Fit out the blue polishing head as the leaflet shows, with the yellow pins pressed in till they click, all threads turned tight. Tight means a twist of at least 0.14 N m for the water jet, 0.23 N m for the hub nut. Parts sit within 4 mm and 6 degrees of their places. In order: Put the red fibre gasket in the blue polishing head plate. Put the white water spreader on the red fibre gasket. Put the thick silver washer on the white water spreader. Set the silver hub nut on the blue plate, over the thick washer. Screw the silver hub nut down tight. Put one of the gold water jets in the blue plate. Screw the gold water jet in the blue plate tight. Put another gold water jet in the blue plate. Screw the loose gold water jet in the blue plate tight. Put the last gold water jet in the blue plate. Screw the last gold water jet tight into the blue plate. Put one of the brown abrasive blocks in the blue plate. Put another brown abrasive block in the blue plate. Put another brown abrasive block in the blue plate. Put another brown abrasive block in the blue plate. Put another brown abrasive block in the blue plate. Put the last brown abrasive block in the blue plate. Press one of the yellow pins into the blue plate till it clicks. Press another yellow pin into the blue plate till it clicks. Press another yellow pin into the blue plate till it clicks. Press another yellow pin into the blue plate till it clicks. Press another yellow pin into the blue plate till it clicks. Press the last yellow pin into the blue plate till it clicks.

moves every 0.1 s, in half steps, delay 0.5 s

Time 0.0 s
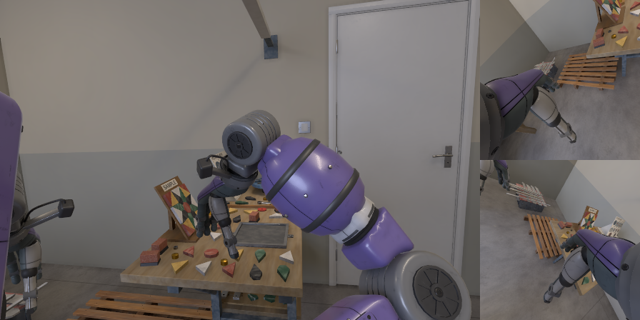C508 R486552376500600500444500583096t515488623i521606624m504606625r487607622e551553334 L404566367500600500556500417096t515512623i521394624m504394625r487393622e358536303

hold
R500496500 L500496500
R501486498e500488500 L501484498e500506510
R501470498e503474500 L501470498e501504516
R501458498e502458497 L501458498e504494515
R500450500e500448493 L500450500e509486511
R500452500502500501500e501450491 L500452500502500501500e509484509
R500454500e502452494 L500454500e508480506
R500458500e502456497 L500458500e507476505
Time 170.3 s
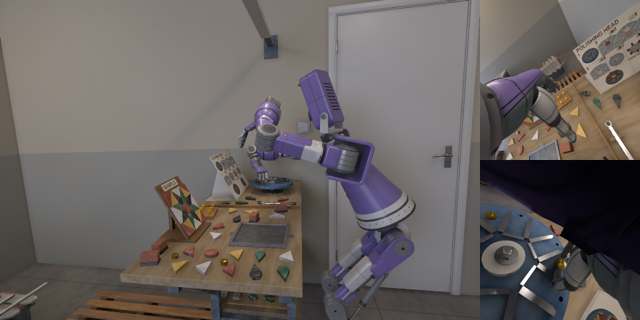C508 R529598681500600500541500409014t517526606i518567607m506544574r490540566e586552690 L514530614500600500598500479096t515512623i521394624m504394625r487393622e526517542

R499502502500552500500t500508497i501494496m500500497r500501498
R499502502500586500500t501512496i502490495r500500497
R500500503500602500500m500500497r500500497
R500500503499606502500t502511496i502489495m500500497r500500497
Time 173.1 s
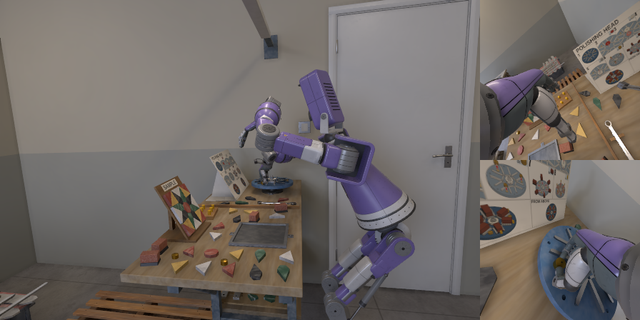C508 R530598681500600500484500599010t516529606i518564608m506545562r490542556e599553695 L514530613500600500598500479096t515512623i521394624m504394625r487393622e526517542

R499500502501440498500t500497500i500502500
R499500502500408500500t500495500i500504500m500499504r500499503
R500500500500398500500t500497500i499503500m500498507r500499505
R500498500500394500500t500499500m500498507r500499505
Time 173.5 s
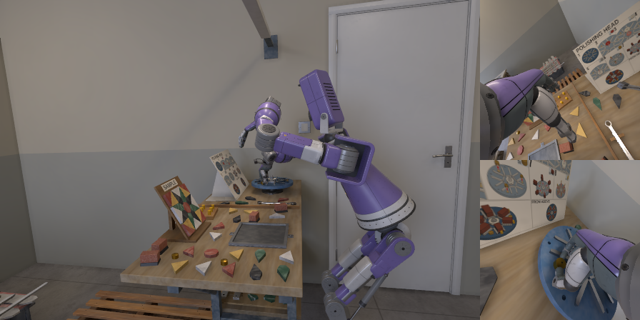C508 R530598681500600500483500599012t516528607i518566608m506545562r490542556e599553695 L514530614500600500598500479096t515512623i521394624m504394625r487393622e526517542

R499500502500394500500m500500506r500499505
R499500502499400502500t501501500m500501505r500499505
R499498502499408502500
R497498500499410502500
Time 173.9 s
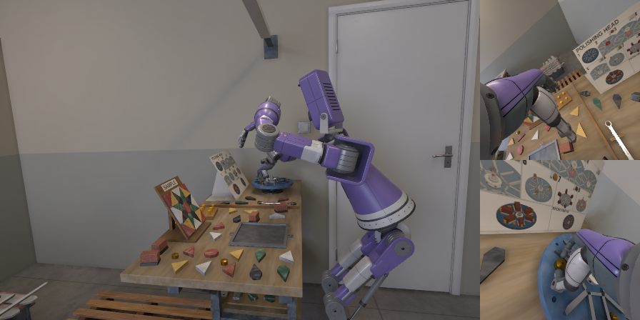C508 R529598682500600500434500575018t516523607i517569608m506543566r490541559e613548698 L514530614500600500598500479096t515512623i521394624m504394625r487393622e526517542

R497498500499412502500
R497500500499414502500
R497500500500408500500
R498500499500402500500e443518501
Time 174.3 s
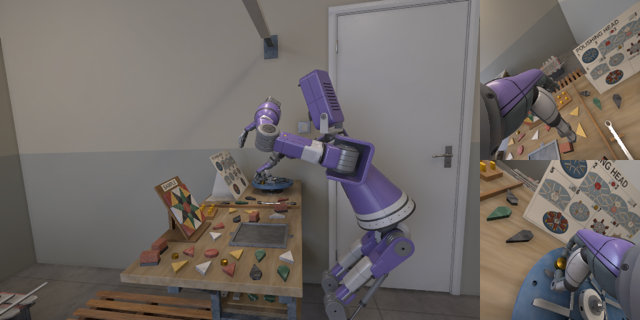C508 R529598682501600501401501513018t517524607i517570608m506543573r490540565e625542698 L514530614500600500598500479096t515512623i521394624m504394625r487393622e526517542

R498500496500396500500
R498498496500396500500
R501500496498396499500
R500500497500396500500
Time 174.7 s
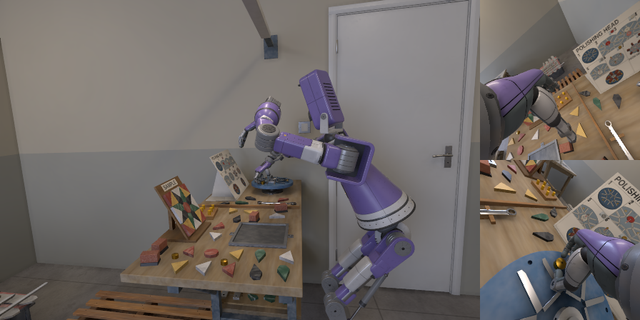C508 R529598682500600501413500451018t517524607i517570608m506544574r490540566e622544698 L514530614500600500598500479096t515512623i521394624m504394625r487393622e526517542

R500502497501394498500
R501502498503394500500e405504468
R501500498501420498500
R501500498501460498500
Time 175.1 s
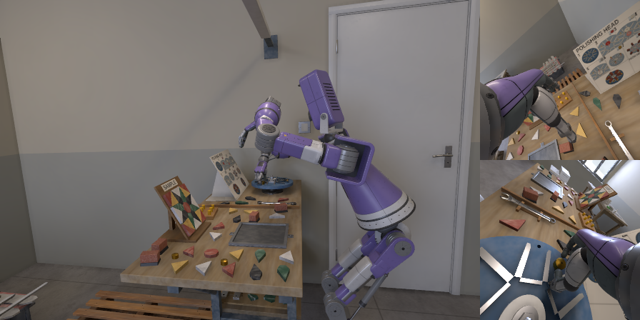C508 R529598681500600500469500405018t517524607i517570608m506544574r490540566e605549697 L514530614500600500598500479096t515512623i521394624m504394625r487393622e526517542

hold
hold
R502500501
hold
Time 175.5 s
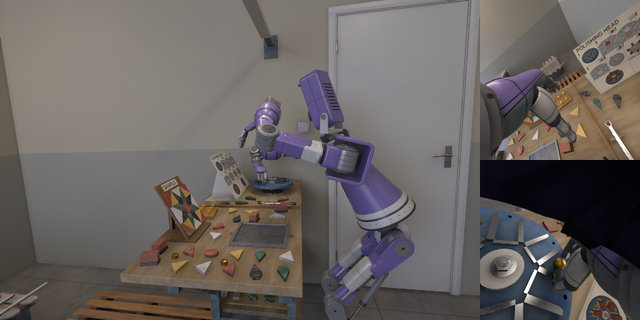C508 R528598681499600499537499407018t517524607i517570608m506544574r490540566e587551691 L514530614500600500598500479096t515512623i521394624m504394625r487393622e526517542

Rt500503500i500496500
Rt501505500i501494500
Rt500504500
R500500500500502500500t500503500i501494500
Rt499498499i500499499
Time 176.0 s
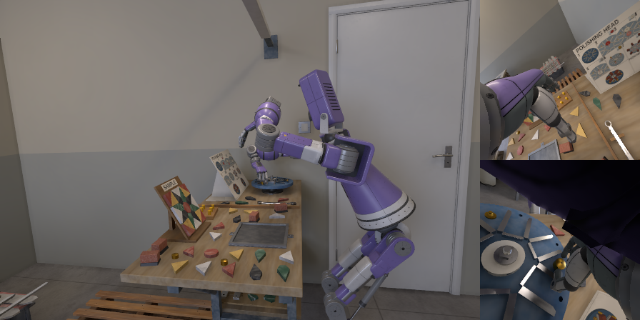C508 R529598681500600499541499409018t517524607i517570608m506544574r490540566e586551690 L514530614500600500598500479096t515512623i521394624m504394625r487393622e526517542

R500500500500502500500t500502498i501495497m500500499r500500499
R500502500500512500500t501507496i502492495m500500497r500500497
R499500502500548500500t501511496i502489495
R499500502500584500500m500500497r500500497
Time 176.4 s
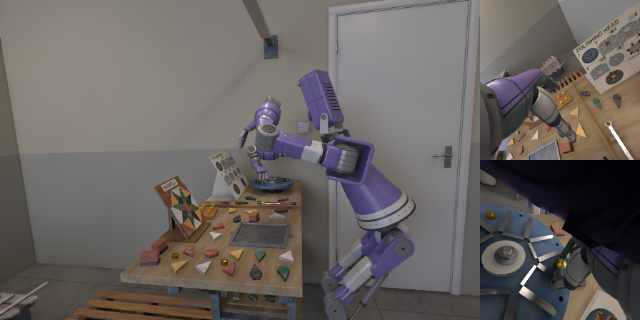C508 R529598681500600499541500409012t517527607i518564609m506544574r490540566e586551690 L514530614500600500598500479096t515512623i521394624m504394625r487393622e526517542

R500500503500600500500t501511496i502488495m500500497r500500497
R500500503500604500500m500500497e598482527
R500502503500606500500m500500497r500500497
R502502501500606500500
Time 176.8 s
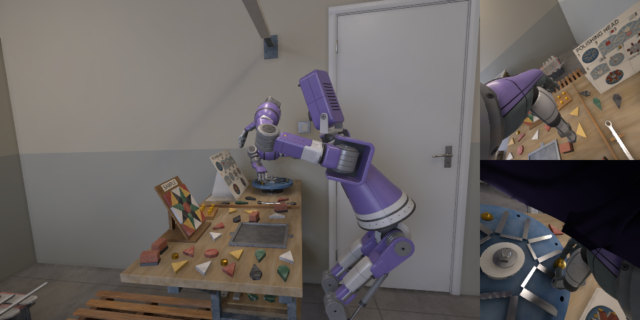C508 R529598681500600500527500404010t518528606i519563608m506544571r490540563e589551692 L514530613500600500598500479096t515512623i521394624m504394625r487393622e526517542

R502502501500604500500m500500497r500501497
R502502501499600502500
R503502500499596502500m500500497r500501498
R503502500499590502500
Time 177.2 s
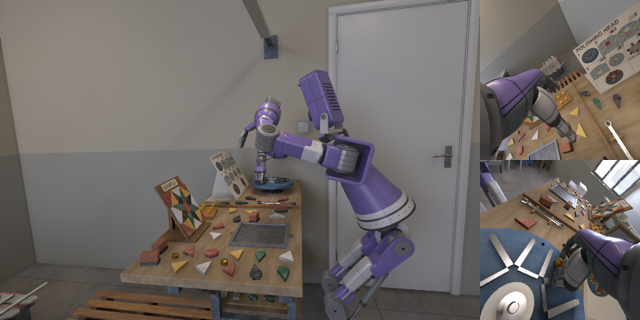C508 R528598681500600501455501411010t517529607i519563608m506544568r490540560e608549697 L514530614500600500598500479096t515512623i521394624m504394625r487393622e526517542

R501502498500588500500
R501502498500588500500t502510495m500501499r500502499
R501502498500588500500
R501502498500596500500
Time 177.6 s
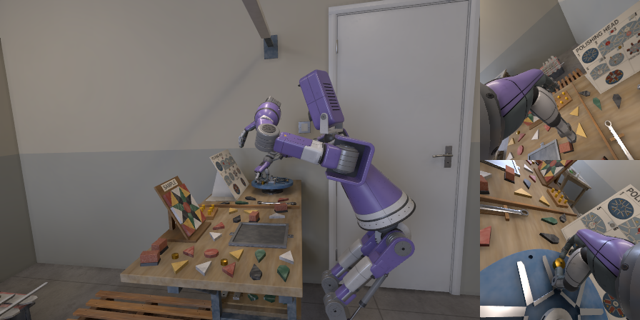C508 R529598682500600500407500463010t517529607i520564608m506544564r490541557e623543698 L514530614500600500598500479096t515512623i521394624m504394625r487393622e526517542

R501502498503602500500e438524501
R500502497503604500500
R500502497503606500500
R500502497500604500500
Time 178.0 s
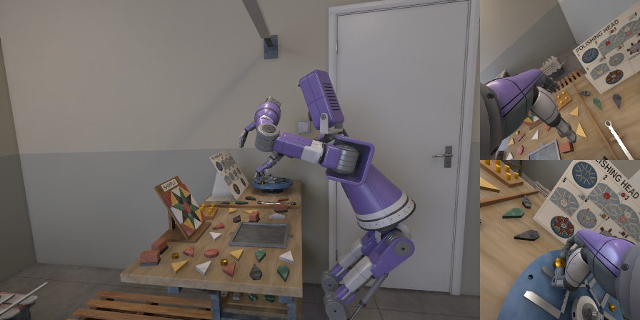C508 R529598682500600499403501525010t517529607i519564608m506545563r490543556e625543698 L514530614500600500598500479096t515512623i521394624m504394625r487393622e526517543

R500502497501588498500e413528481
R498500499501552498500
hold
hold
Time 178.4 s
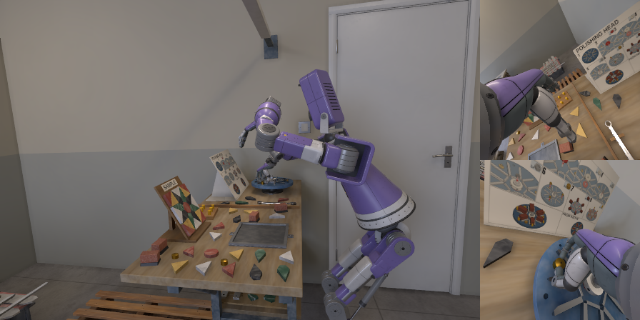C508 R530598682500600500446500584010t517529607i519564608m506545563r490544555e610549697 L514530614500600500598500479096t515512623i521394624m504394625r487393622e526517542

Rt502509496i500489494
R497502500501498498500t501504498i500495498
Rt499500500i501500500
R498500499500490500500t500499500i501501500
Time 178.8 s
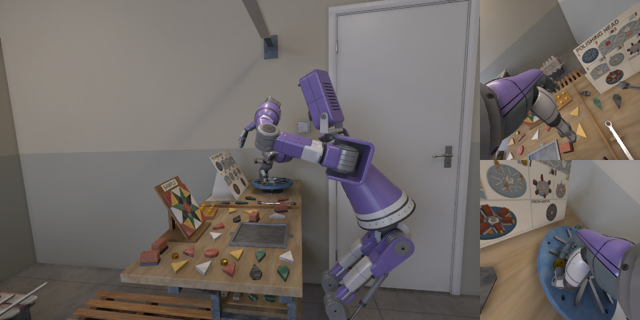C508 R530598682500600500484500599010t517529607i519564608m506545563r490544555e599552695 L514530614500600500598500479096t515512623i521394624m504394625r487393622e526517542

R497502500500456500500t499498500i500502500
R499502502500418500500t499497500i500502500
R500500503500398500500t499495500i500505500m500500501
R500500503500394500500t499495500i499505500m500499505r500498505
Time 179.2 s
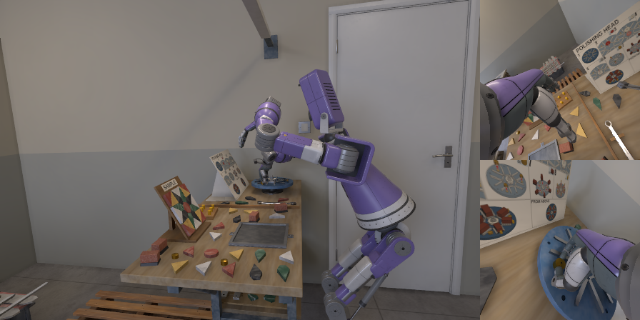C508 R530598682500600500483500599010t518529607i519564609m506545563r490544555e599553695 L514530613500600500598500479096t515512623i521394624m504394625r487393622e526517542

R499500502499392502500t500498500i499504499m500498507r500499505
R498498499499392502500i499501499m500499507r500499505
R499498502499400502500t501501500m500500506r500499505
R499498502499410502500i499499500r500499505
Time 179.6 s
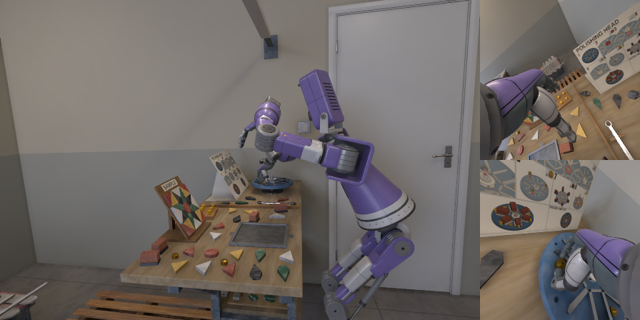C508 R529598682501600500438500579016t517525607i519567609m506545563r490544555e612548698 L514530614500600500598500479096t515512623i521394624m504394625r487393622e526517542

R496498502499412502500m500500503r500499504
R497498500499414502500
R498500499499412502500
R498502499500404500500
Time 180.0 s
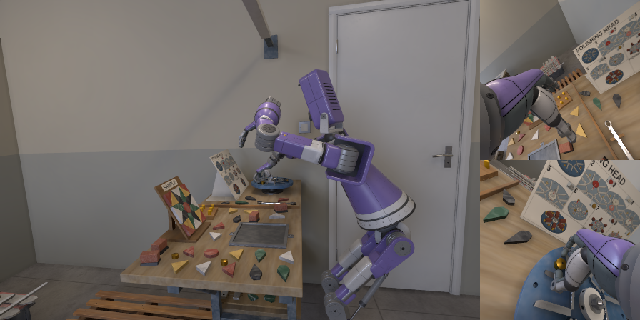C508 R529598682501600500401501516019t517523607i518571608m506543571r490542562e625542698 L514530614500600500598500479096t515512623i521394624m504394625r487393622e526517542

R497500498500396500500e428524498
R498500496500394500500
R500498497500394500500
R501502496500392500500
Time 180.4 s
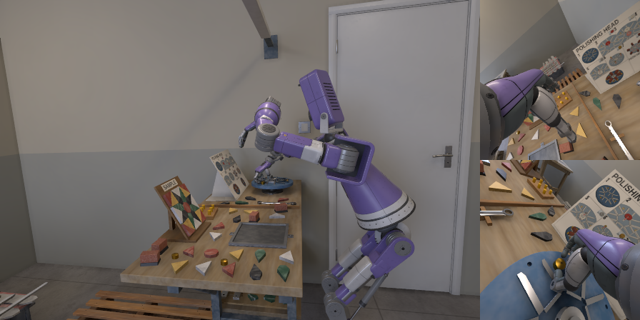C508 R529598682500600500410500456018t517523607i517570608m506543574r490541566e623544698 L514530614500600500598500479096t515512623i521394624m504394625r487393622e526517542

R500500497500392500500e399512473
R501500498501392498500
R501498498503398500500
R501500498503436500500
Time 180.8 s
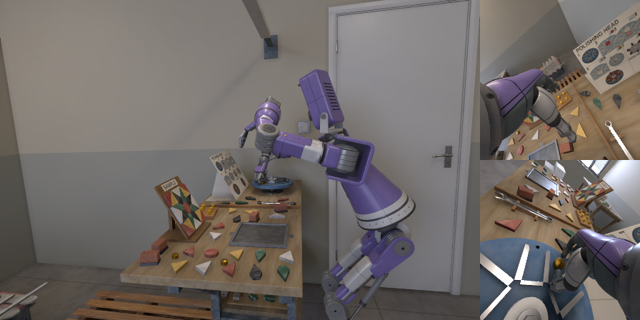C508 R529598681500600500465500406018t517523607i517570608m506543574r490541566e606549697 L514530614500600500598500479096t515512623i521394624m504394625r487393622e526517542

R502502501504476498500
hold
hold
R498500499500500500500t500503500i500497500
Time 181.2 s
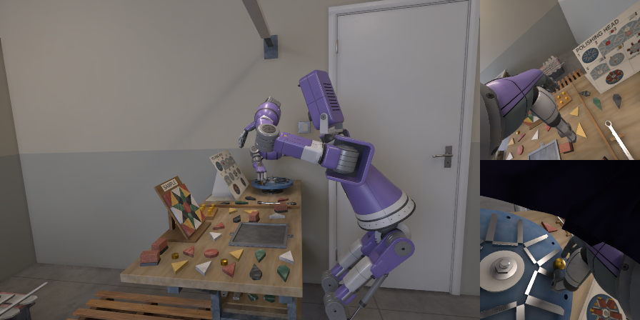C508 R529598681499600499539499408018t517523607i517570608m506543574r490541566e587551691 L514530614500600500598500479096t515512623i521394624m504394625r487393622e526517543

Rt500505500i500495500
R500500500500502500500i500495500
Rt500503500i500495500
R500500500500502500500t500497500i501495500
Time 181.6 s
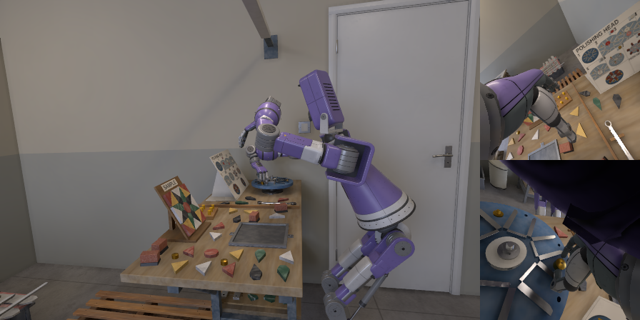C508 R529598681500600500549500413018t517523607i517570608m506543574r490541566e584551689 L514530614500600500598500479096t515512623i521394624m504394625r487393622e526517543

R500500500500510500500t500499499i500498499
R500500500500544500500t500505498i501495497m500500498r500500498
R500502503500582500500t501510496i502491495m500500497r500500497
R501500506500602500500t501510496i502490495m500500497r500500497e592490533
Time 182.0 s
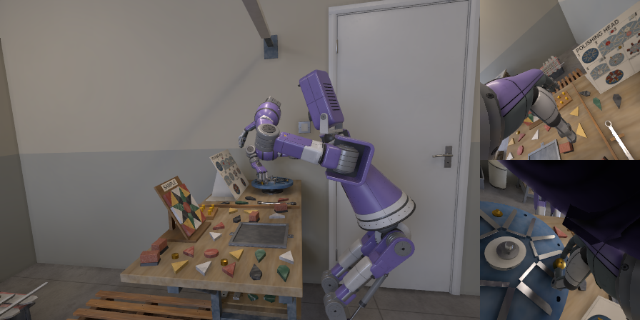C508 R529598681500600500548500412011t517527607i517565608m506543574r490541566e584551689 L514530614500600500598500479096t515512623i521394624m504394625r487393622e526517543

R502500504500608500500t502511496i502489495m500500497r500500497
R502502504500608500500i502488495m500500497r500500497
R503502502499606502500m500500497r500500497
R503502502499608502500m500500497r500500497
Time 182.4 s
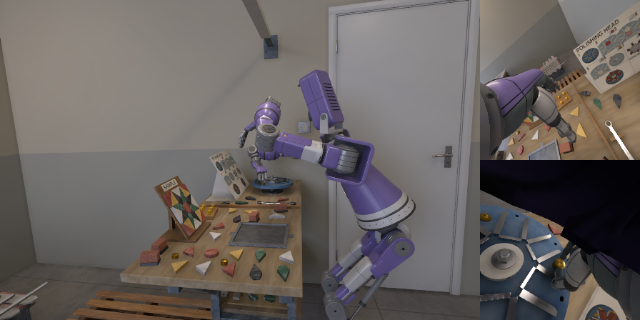C508 R528598681500600500520500402010t516528606i518563607m506543572r490541564e591552692 L514530614500600500598500479096t515512623i521394624m504394625r487393622e526517542

R504502501499608502500
R503502500499600502500m500500497r500501497
R504504498499590502500
R502504497498586499500
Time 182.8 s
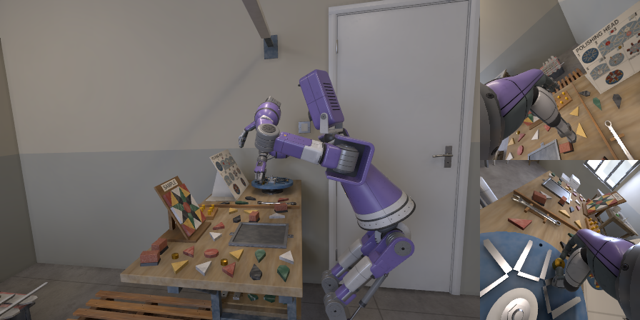C508 R528598682500600501446501416009t517529606i518563608m506543569r490541560e611548698 L514530614500600500598500479096t515512623i521394624m504394625r487393622e526517542

R502504497498584499500m500501498r500501499
R502504497500586500500
R502504497500594500500
R501504496500604500500e447522502
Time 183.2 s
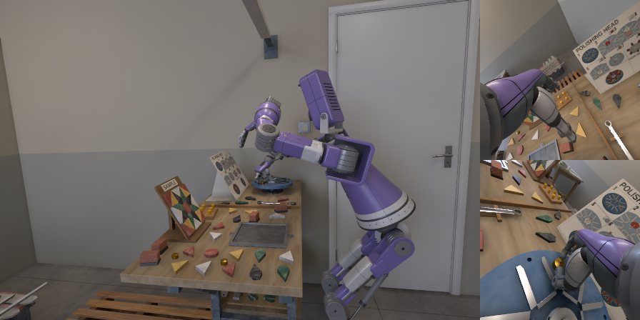C508 R529598682500600501404500472009t517530606i518563608m506543565r490541557e625543698 L514530614500600500598500479096t515512623i521394624m504394625r487393622e526517542

R501504496502608501500
R500502497502608501500
R500504497501608498500
R500504497501600498500e402532480
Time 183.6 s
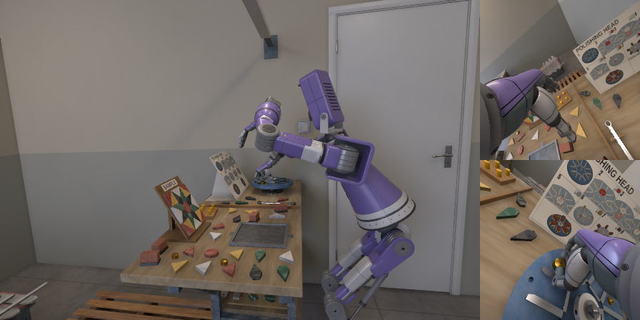C508 R529598682501600500406501534009t517530606i518563608m506544563r490542556e624543698 L514530614500600500598500479096t515512623i521394624m504394625r487393622e526517542

R500502497501568498500
R499500502500472500500t507510495i501487493m500501499r500501500
hold
hold
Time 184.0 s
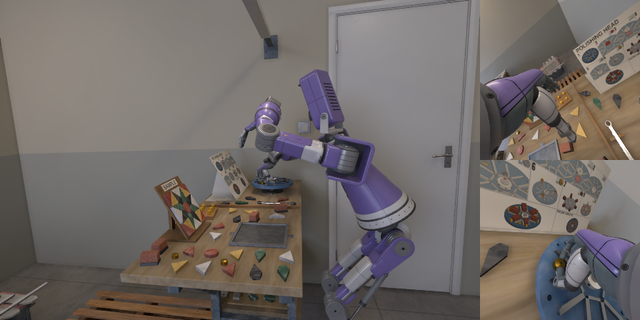C508 R530597682500600499455500589009t514530606i519564609m506544563r490542556e607550697 L514530613500600500598500479096t515512623i521394624m504394625r487393622e526517542

hold
hold
R498500499
hold
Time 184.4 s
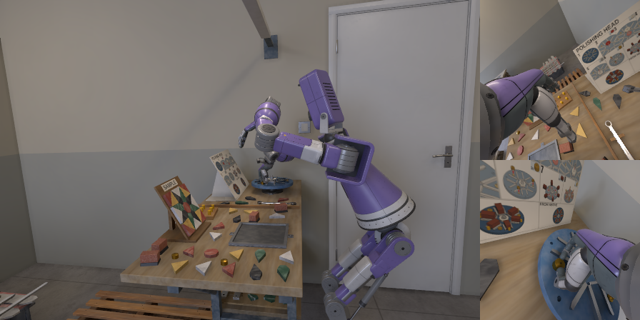C508 R530597682499600499460500592010t516529607i518563608m506545562r490543556e606550697 L514530614500600500598500479096t515512623i521394624m504394625r487393622e526517542

hold
hold
R500500500
hold
hold
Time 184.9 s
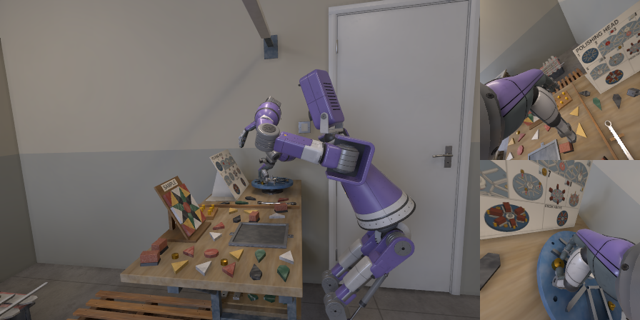C508 R530597682500600499460500592010t516529607i518563608m506545562r490543556e606550697 L514530614500600500598500479096t515512623i521394624m504394625r487393622e526517542

hold
R497500498t504508496i502490495
R495502497501500498500t502503498i501496498
Rt500499500i500501500
R494502498500498500500
R494502498t500497500i499502500
R496502499500492500500t501497500i500502500
R497502500500468500500t500494500i499506499m500500501r500499501
R499500502500440500500t500497500m500499505r500498505
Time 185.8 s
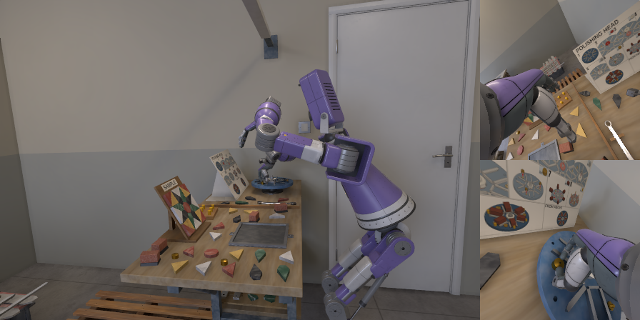C508 R530597682500600500460500592010t516529607i518564608m506545562r490543556e606550697 L514530614500600500598500479096t515512623i521394624m504394625r487393622e526517542

R502500501500424500500t501499500m500498507r500499505
R500500500500420500500m500498508r500499505
R498502499499420502500m500500506r500499505
R499500502499426502500i500499500m500501504r500499504
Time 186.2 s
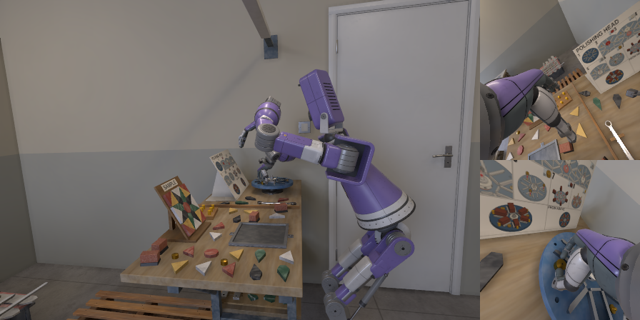C508 R529598682500600500451500587016t516525607i517567608m506545562r490543556e608550697 L514530613500600500598500479096t515512623i521394624m504394625r487393622e526517542

R499498502500452503500r500499503
Rm500500501
Rm500500501
hold
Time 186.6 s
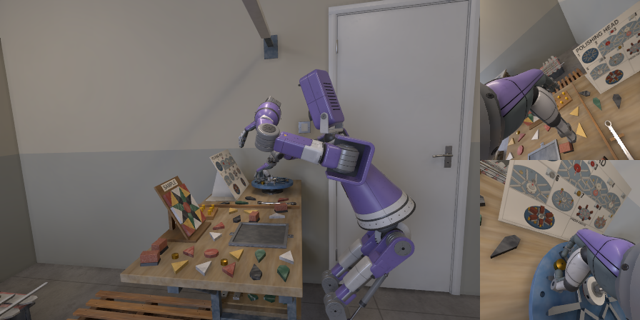C508 R529598681501600500412501548018t517524607i517571607m506543572r490541563e620545698 L514530614500600500598500479096t515512623i521394624m504394625r487393622e526517542

Rt500503500i500498500
Rt501505500i501495501
hold
Rt500498500i501495500
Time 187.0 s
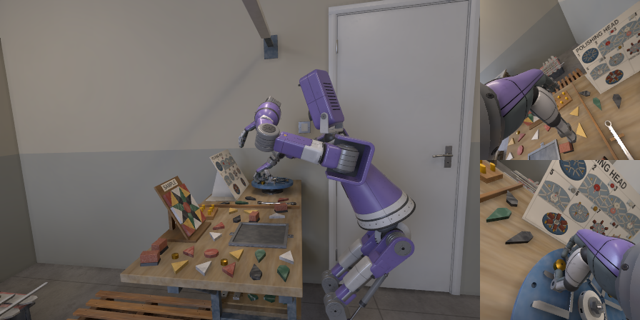C508 R529598682500600501404500528018t517524607i517570607m506544574r490540566e624543698 L514530614500600500598500479096t515512623i521394624m504394625r487393622e526517542

Ri501494499
Ri500494499
Rt500502499i500498499
Rt501507497i501495497m500500498r500500498
Rt501511496i502492495m500500497r500500497
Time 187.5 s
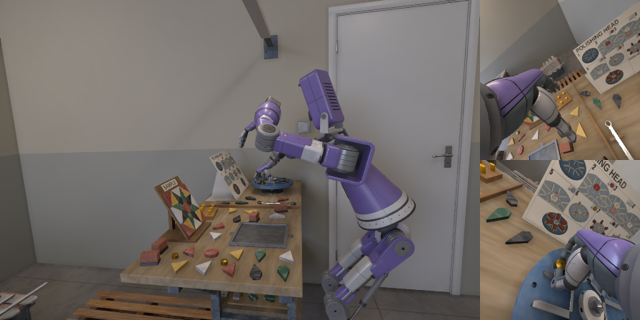C508 R529598682500600501404500529013t517526607i518565608m506544574r490540566e624543698 L514530614500600500598500479096t515512623i521394624m504394625r487393622e526517542

Rt501511496i502490494m500500497r500500497
Rt501511496i502487494m500500497r500500497
Rm500500497r500500497
R499502502m500500497r500500497
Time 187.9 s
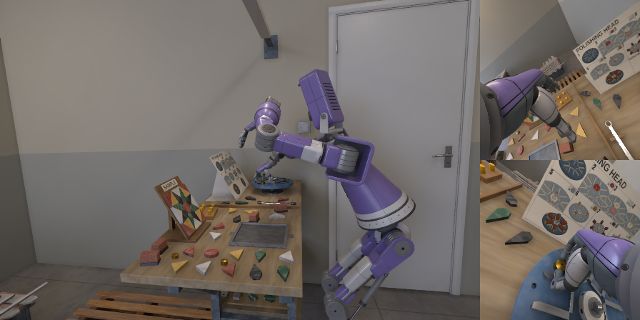C508 R529598682500600500404500529011t517526606i518562608m506544574r490540565e624543698 L514530614500600500598500479096t515512623i521394624m504394625r487393622e526517542

Rm500500497r500501497
hold
R499502502500502500500m500500497r500501498
R499504502498516499500
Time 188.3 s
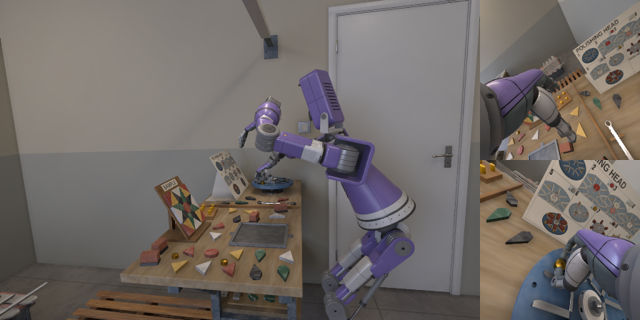C508 R529598682500600500404500529010t518528607i518562608m506544569r490540561e624543698 L514530614500600500598500479096t515512623i521394624m504394625r487393622e526517542

R499504502500528500500m500500497r500501498
R499504502501522498500
R499504502501510498500
hold
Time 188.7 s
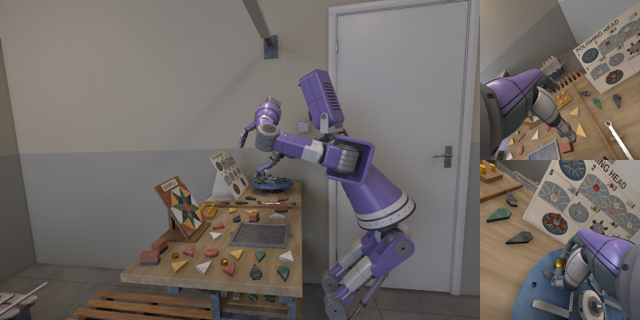C508 R529598682500600500404499529010t518528607i518562609m506544566r490541558e624543698 L514530613500600500598500479096t515512623i521394624m504394625r487393622e526517542

R500504503
hold
hold
R500504503500510500500
